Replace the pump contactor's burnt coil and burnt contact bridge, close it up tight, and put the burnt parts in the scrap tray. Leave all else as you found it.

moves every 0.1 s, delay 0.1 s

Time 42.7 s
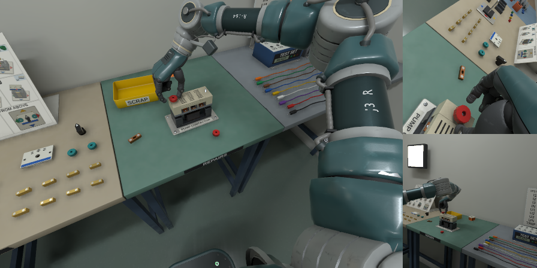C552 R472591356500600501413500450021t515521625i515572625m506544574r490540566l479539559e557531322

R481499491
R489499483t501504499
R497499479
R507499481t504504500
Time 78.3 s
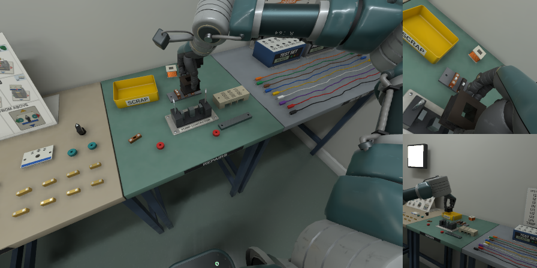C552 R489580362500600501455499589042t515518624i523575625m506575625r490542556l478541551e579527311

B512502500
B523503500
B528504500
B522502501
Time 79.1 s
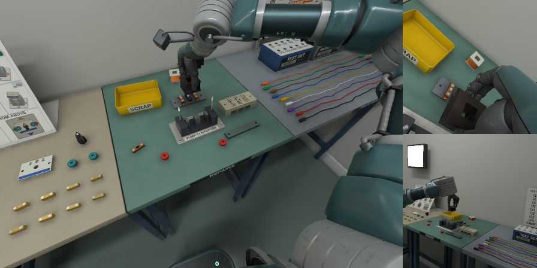C551 R489579361500600501455499589042t515518624i523574625m506574625r490542556l478541551e579527311

hold
hold
hold
hold
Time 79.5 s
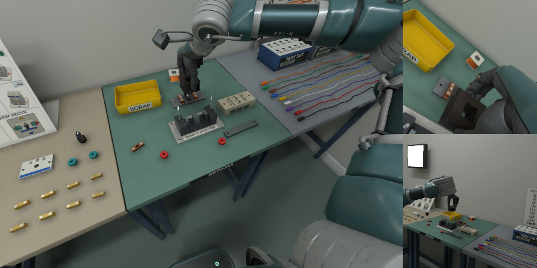C552 R488580362500600501455499589042t515518624i523574625m506575625r490542556l478541551e579527311

R492501503
R482504509500501500500
R471509516500502500500
R464511520500503500500
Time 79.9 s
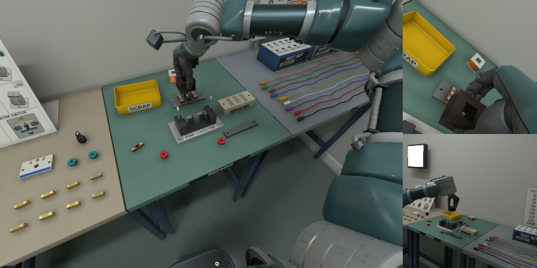C552 R482582366500600500456500590042t515518624i523574625m506574625r490542556l478541551e572527315

R461512523501503500500
R460512523501504500500
R460512524501505500500
R459512524501505500500
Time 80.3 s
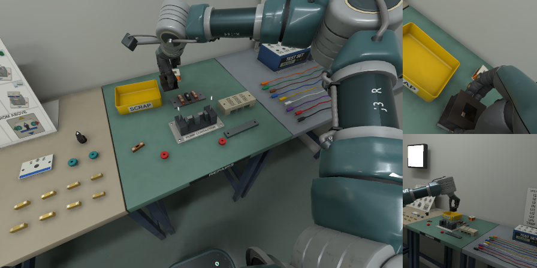C552 R465588376500600500461500592042t515518624i523574625m506574625r490542556l478541551e553529322

R459512524501504500500
R460513523501504501500
R464514521501503501500
R470515517501502500500
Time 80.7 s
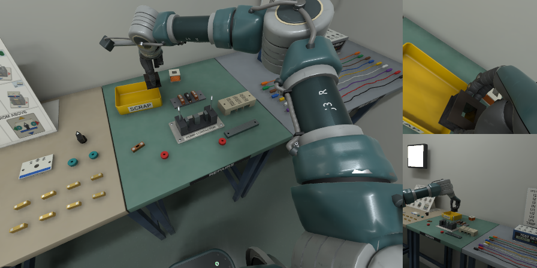C552 R451594385500600500466500594042t515518624i523574625m506574625r490542556l478541551e538533325

R481516510
R491516504500501500500
R498510501
hold
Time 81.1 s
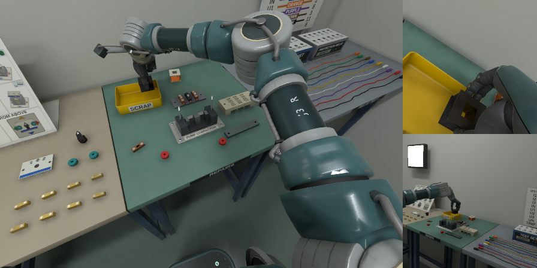C552 R444601389500600500467500595042t515518624i523574625m506574625r490542556l478541551e526539325

hold
R500499498501500500500
hold
hold
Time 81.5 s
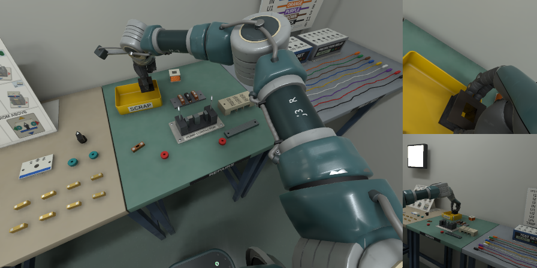C552 R444601389500600501467499595042t515518624i523574625m506574625r490542556l478541551e526540326

R500506499e497503500
R500516498e496507501
R499524498e496512501
R499525498
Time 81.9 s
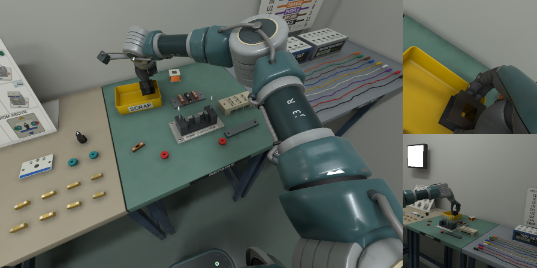C552 R444606389500600501467499595042t515518624i523574625m506574625r490542556l478541551e525541326

R499520498
R500512498
R500504498
hold
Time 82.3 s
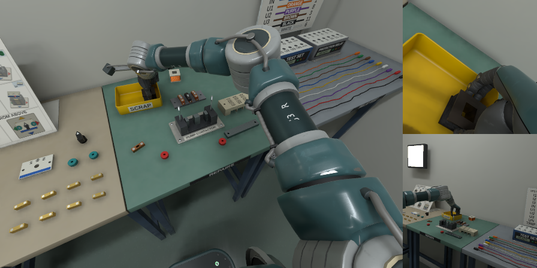C552 R444614389500600501467499595042t515518624i523574625m506574625r490542556l478541551e524545326

R499499498
hold
R499500498t500516497i500492499m500492498r500501499
R500499498t500506500i500497500m500497500r500501500
Rt500499500i500501500m500501500r500499500
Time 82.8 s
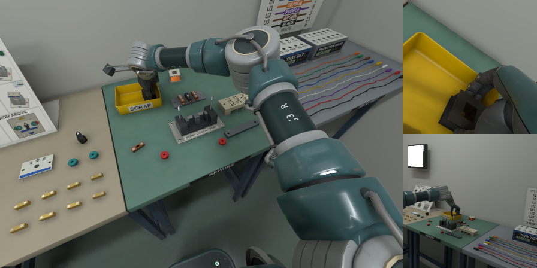C552 R444614389500600501467499595042t515518624i524575625m506575625r490542556l478541551e524546326

Rt500499500r500499500
R499497499t500499500i500502500m500502500
R499489499t500498500i500502500m500502500
R499479498t501495500i500505500m500505500r500500502l500499501
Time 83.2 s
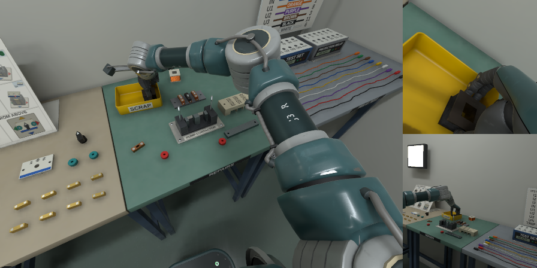C552 R444614389500600501467499595046t514515625i524576626m506577626r490541556l478541551e524545326

R500465498t501495500i500506500m500506500r500499504l501498503
R500455499l501498505
R500449499500499500500r500499506l500500504
R500451498l500500502
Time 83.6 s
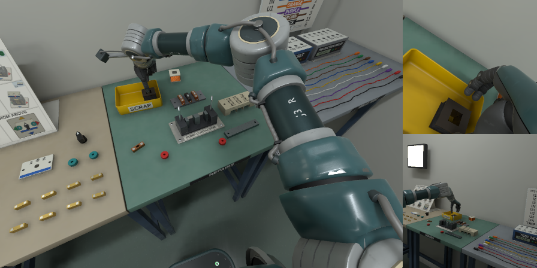C552 R444601389500600501467499595057t515511625i524582626m506583626r490541560l479539554e525539325

R500461498r500500504l500500502
R500473498r500500502
R499486499r500500502l500500502
hold
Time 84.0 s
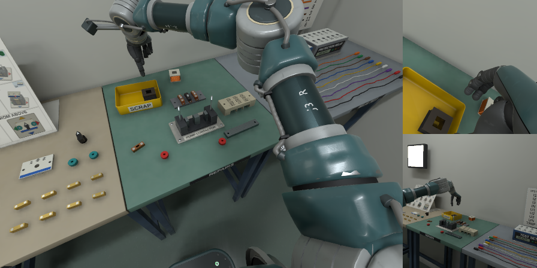C552 R444584389500600501467499594058t515510625i524583626m506583626r490540565l478539557e526532324

Rl501500501
Rl501500501
hold
R500499498
B503497500
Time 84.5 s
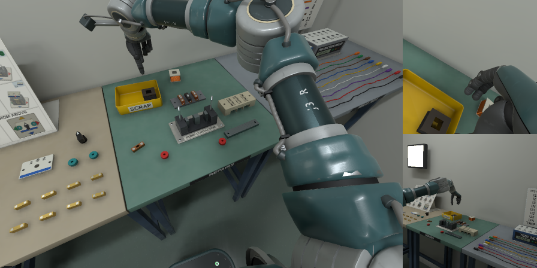C552 R444583389500600501467499594058t515510625i524583626m506583626r490540566l479539559e526532324

B511488500
B521476500
B529468500
R503502502499500501500 B529468500
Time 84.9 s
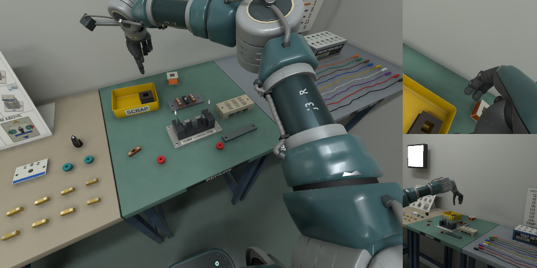C551 R444583390500600501467499594058t515510625i524583626m506583626r490540566l479539559e525532323

R501500499 B522477500
B509490500
hold
hold
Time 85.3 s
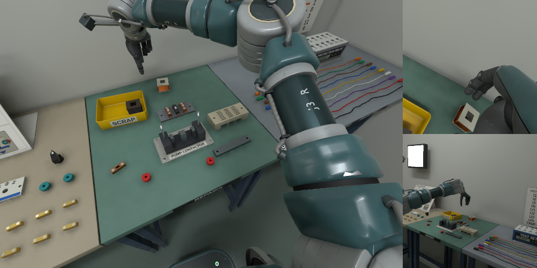C552 R443583388499600500467500594058t515510625i524583626m506583626r490540566l479539559e525531322

hold
hold
hold
hold
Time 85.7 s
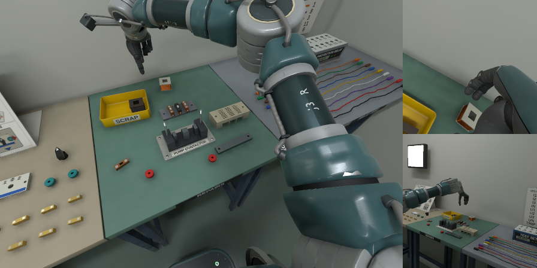C552 R444583389500600500467499594058t515510625i524583626m506583626r490540566l479539559e526532324

hold
hold
hold
hold
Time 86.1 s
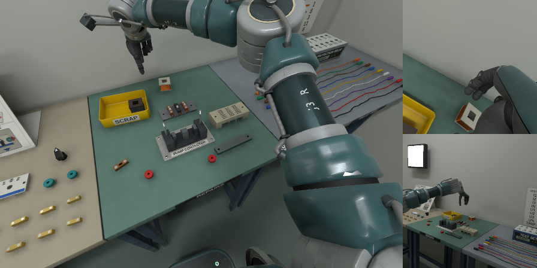C552 R444583389500600500467499594058t515510625i524583626m506583626r490540566l479539559e526532324

R505507506500501500500t500495500i500505500m500505500
R511516515500502500500
R517526525500504500500
R521531532501506500500
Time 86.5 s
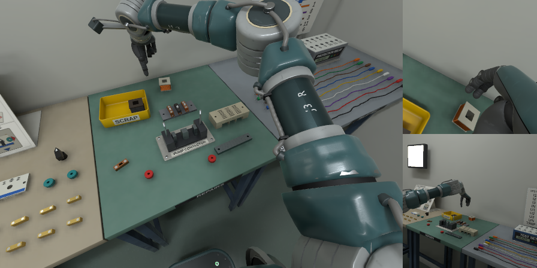C552 R448589395500600500470500595067t515506625i524587626m507588626r490540566l479539559e526536325

R522535533501507500500
R521536530500506499500
R514532520500504499500
R506526509501502500500
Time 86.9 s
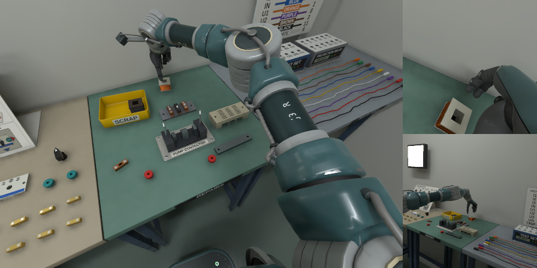C552 R456602407500600500477500597068t515505625i524588626m507588626r490540566l479539559e523544326

R502514501
hold
R500499498
hold
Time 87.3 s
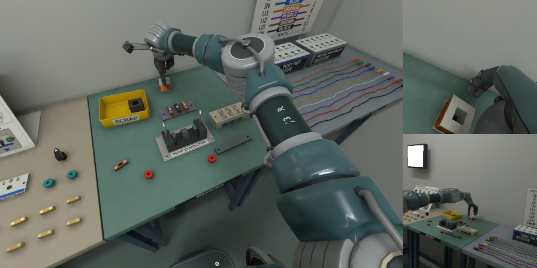C552 R457608409500600501478499598068t515505625i524588626m507588626r490540566l479539559e522549326

R499501498t500502500i500499500m500498500
R499508497t500503500
R500514497t500509500i500496500m500495499r500501498l500500498
R500516497t500501500i500499500m500499500r500501500l500499500
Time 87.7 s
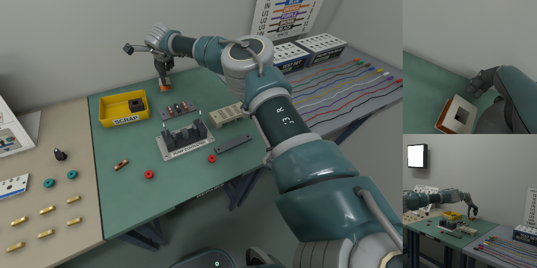C552 R457611409500600501478499598061t515509625i524586626m506585625r490540566l479539559e522550326

R500513498m500501500l500500501
Rr500500501l500500501
hold
R499499498
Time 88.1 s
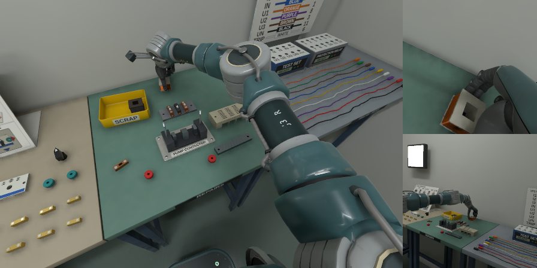C552 R457615408500600501478499598063t515508625i524586626m507586625r490541566l479539559e522552326

hold
Rt500502500i500498500m500497500
R500499499t500504500i500496500m500495500
Ri500496500m500495500
R500499499t500504500i500496500m500495500
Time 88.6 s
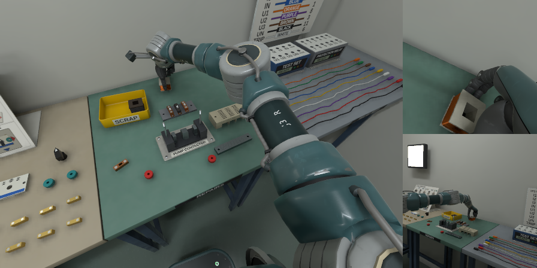C552 R457615409500600501478499598057t515510625i524583626m506582625r490541566l479539559e522552326

Rt500504500i500495500m500495500
Ri500495500m500495500
Rt500504500i500495500m500495500
Rt500499500i500498500m500500499
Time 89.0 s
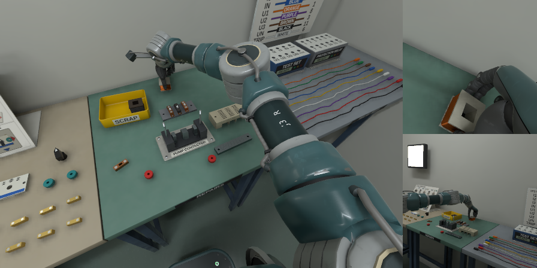C552 R457615409500600501478499598049t515514625i524577626m506577626r490541566l479539559e522552326

Rt500507499i500497499m500497499r500500499
Rt501516498i499494499m500493498r500500497l500500497
Rt501521496i499491498m499490498l501500497
Rr500500497
Rt501521496i499489498m500489497r500500497l501501498
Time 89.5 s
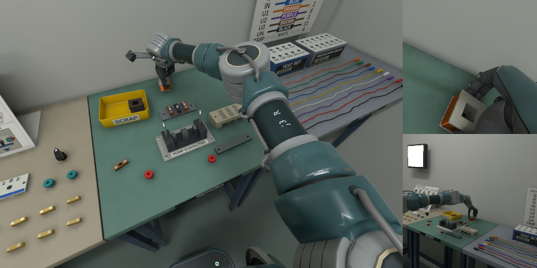C552 R457615409500600501478499598046t515516624i524576625m506576625r490541563l479539556e522552326

Rl501501498
Rr500500497l500500498
Rl500500498
R501498497r500500497l500500498
hold
Rr500501498l500501498
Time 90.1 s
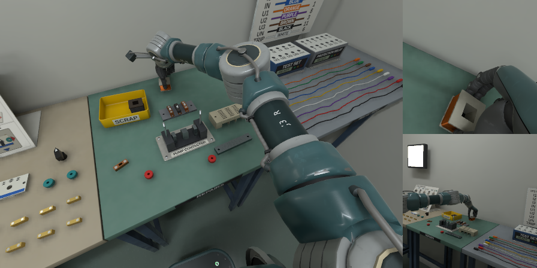C552 R457615408500600501478499598046t515515624i524576625m507576625r490540559l479540553e523552326

hold
hold
R500490498500501500500r499501499l500501499
R500482497500504500500
R502476493500514500500
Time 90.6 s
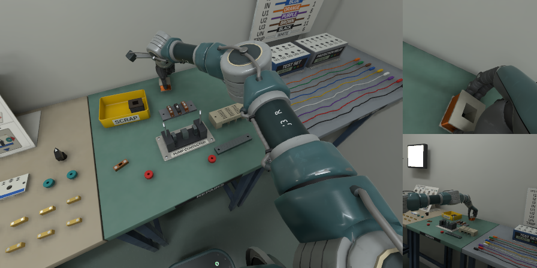C552 R457614408500600501479500598046t515515624i524576625m507576625r490542557l478541551e523551326

R504476488500524500500m499489498r500501499
R506482484501530500500
R507490481500532500500
R508497480500533499500
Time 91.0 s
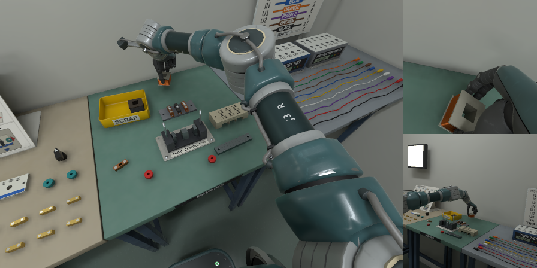C552 R459605405499600501508499600046t515515624i524576625m506576625r490543556l478542551e521544325

R508499481500532499500
R508502481500532500500
R508505481499532500500
R506514484499529499500
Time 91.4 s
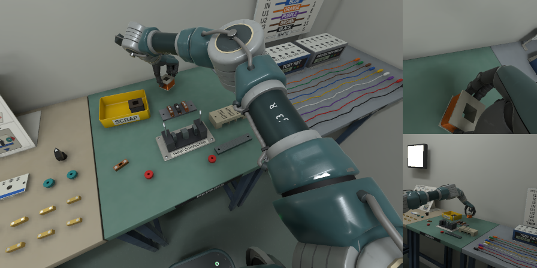C552 R463606397499600501558499582046t515515624i524576625m506576626r490543556l478542551e514544323

R503522489500524499500
R501522494500514500500
R501515497500505500500
R501506498
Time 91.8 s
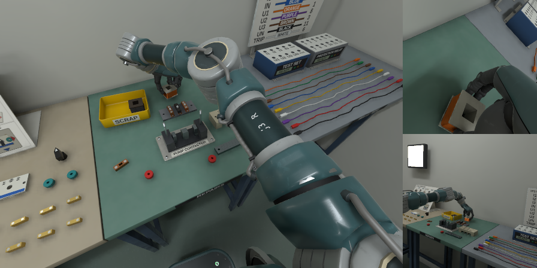C552 R464614394500600501578500562046t515515624i524576625m506576626r490543556l478542551e507550322

hold
hold
hold
hold
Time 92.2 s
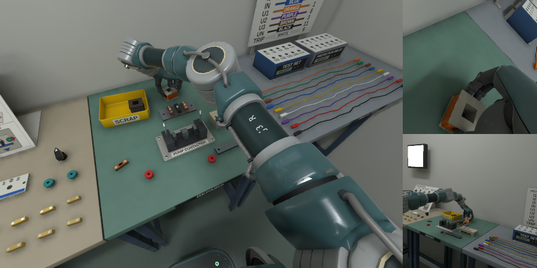C552 R464615394500600501578499562046t515515624i524576625m506576625r490543556l478542551e506551322

hold
R500500498
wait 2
Rt500511499i500495500m500494499
Rt499500500i500499500m500499500
Rt500499500i500501500m500501500
R500498498t500499500i500502500m500502500
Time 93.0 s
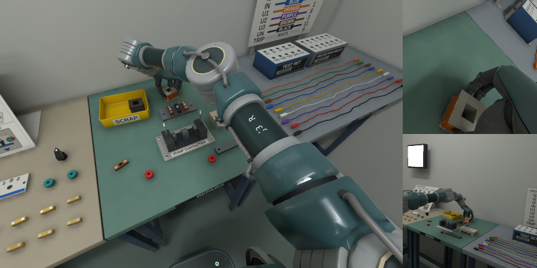C552 R464615394500600501578499562048t515513625i524577625m506576626r490543556l478542551e506551322

R500490498t500499500i500503500m500502500
R500481498500498500500t500498500i500503500m500503500
R500480498500490500500t500494500i500507500m500508500r500500503l500499503
R500484498500480500500t500495500r500499504
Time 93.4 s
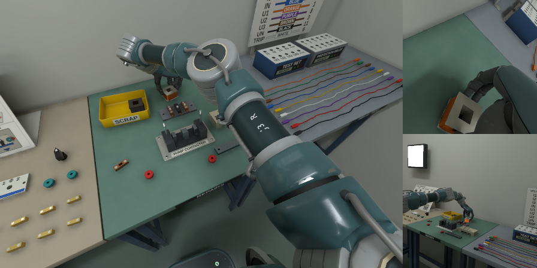C552 R464610394500600501577500564054t515511625i524580625m506580626r490543556l478542551e510547323

R501488499500472500500r500498507l501498506
R500491499500467500500i500502500l500499503
R500493498500465500500r500501503l500500503
R499493498500465500500r500500502l500500502
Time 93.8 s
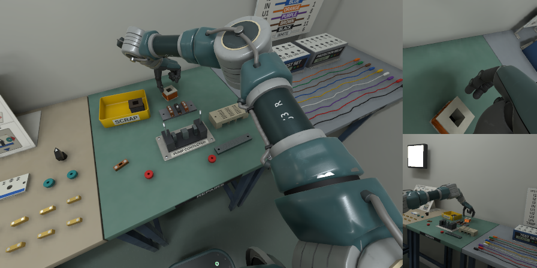C552 R464606394500600501549499587063t515507625i524585625m506586626r490541563l478540556e521541325

R499493498500466500500r500500502
R499494498500466500500
R499496498500466500500r500499501l501500501e527501501
R498498498500465500500r500499501e525504500
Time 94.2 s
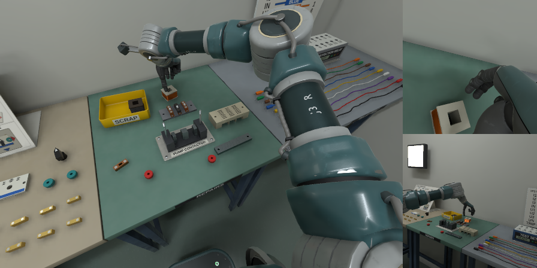C552 R464604393501600501501499600064t515507625i524586625m506586626r490541565l478540558e535538326

R498502498500465500500
R499506499500467501500l500499501
R500510499500474501500
R500511499500482500500
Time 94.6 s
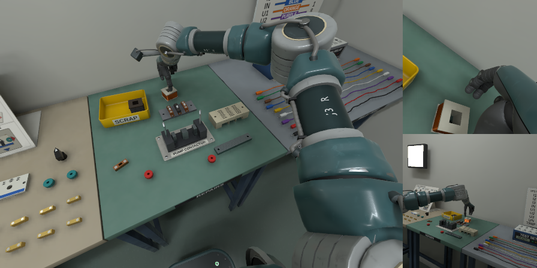C552 R463604393500600501453499588064t515507625i524586625m506586626r490540566l479539559e545541326

R499508498500490500500
hold
hold
hold
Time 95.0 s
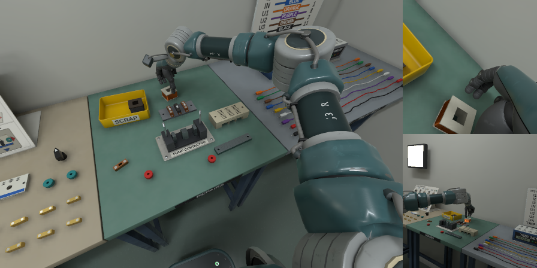C552 R463608393500600501438499579064t515507625i524586625m506586626r490540566l479539560e547545327

hold
R500508498500499499500t500502500i500498500m500498500
R501516497t500505500m500497499
R501518497t500501500m500499500
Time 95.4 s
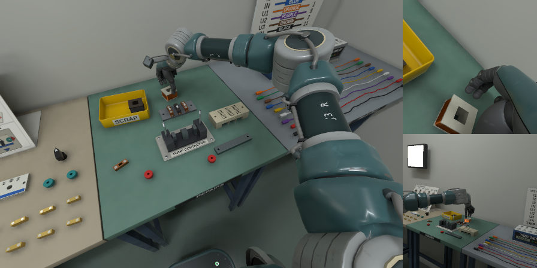C552 R464610393500600500438500578062t515508625i524585625m506585626r490540566l479539560e547546327

R501514498t500505500i500497500m500497500
R500507498t500499500i500499500m500501500
Rt500499500i500501500m500501500
hold
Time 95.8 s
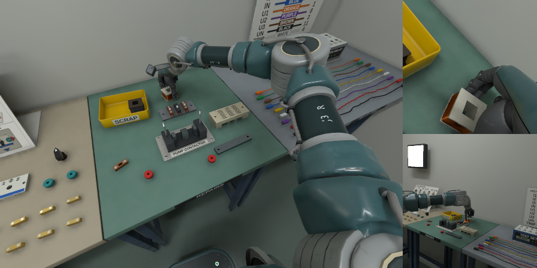C552 R464615393500600500438500578059t515510625i524584625m506584625r490540566l479539560e547549327

Ri500501500
hold
hold
R499499499
hold
R499499499
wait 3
R499499499t500504500i500495500m500495500
R498499499
Rt500504500i500495500m500495500
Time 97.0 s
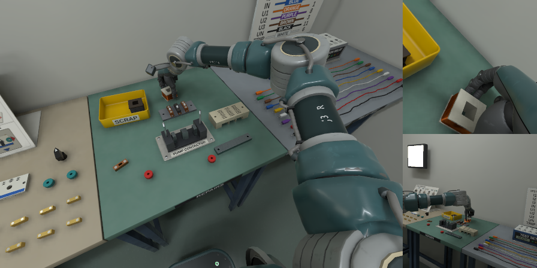C552 R464615393500600500438500578058t515510625i524583625m506583625r490540566l479539560e546549327

Rt500504500i500495500m500495500
Rt500504500i500495500m500495500
Rt500504500i500495500m500495500
Rt500504500i500501500m500500499
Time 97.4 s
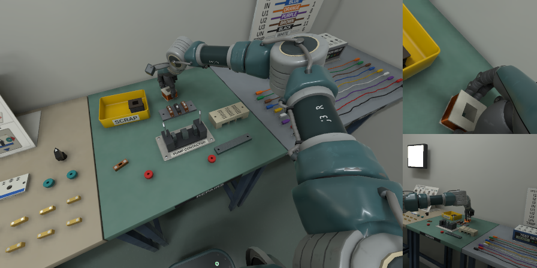C552 R463615393500600500438500578046t515516625i524576625m506577625r490540566l479539560e546549327

Rt500507499i499497499m500497499r500500499l500500499
Rt501514498i499493499m500494499r500500497l501500498
Rt501520496i499489498m500490497l501501497
Rr500500497
Rt501520496i499489498m500489497r500500497l501500497
R500498498r500500497l500500498
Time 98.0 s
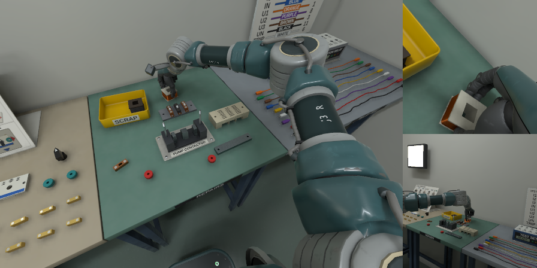C552 R464615393500600500438500578042t515518624i524575625m507575625r490540562l479539556e546549327

R500490498t502520496r500500497l500500498
R500481497r500500497l500500498
R502473490501501501500
R505471479501502500500r500501498l500501498
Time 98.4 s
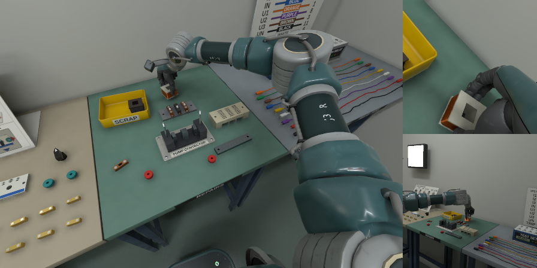C552 R464610392500600501438500578042t515518625i524574625m507574625r490540559l479539553e547547327

R511477465500503500500
R514484454500504500500e530480490
R517489449500505500500r499501499l500501499e530482489
R517489447499506500500
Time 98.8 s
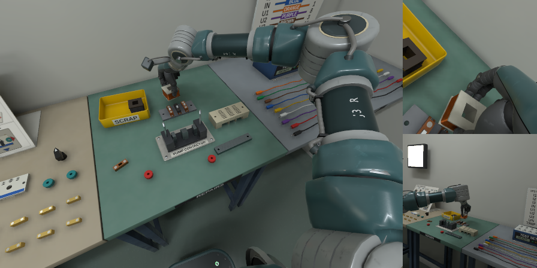C552 R469602378500600502442499581042t515518625i524574625m507574625r490541557l478541552e557539324

R517489446499507500500
R517489446499506499500r500502499
R517489446500506499500
R516490448500505500500
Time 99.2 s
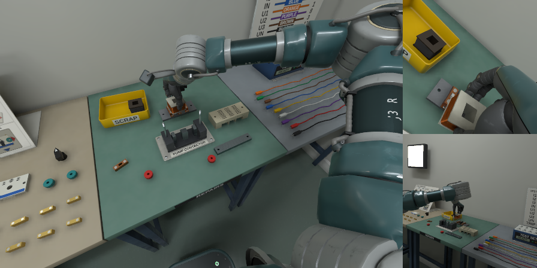C552 R478597353500600501450499587042t515518625i524574625m507574625r490543556l478541551e572533317

R514493453499504500500e516493489
R512497460499503499500
R508506473499502499500
R503513485
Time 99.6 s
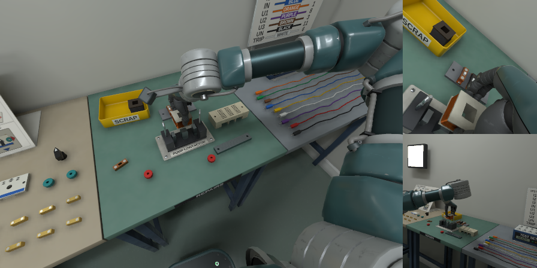C551 R483595338499600501454499589042t515517625i524574625m507574625r490543556l478541551e577531314

R501511494
hold
hold
hold
R499499499
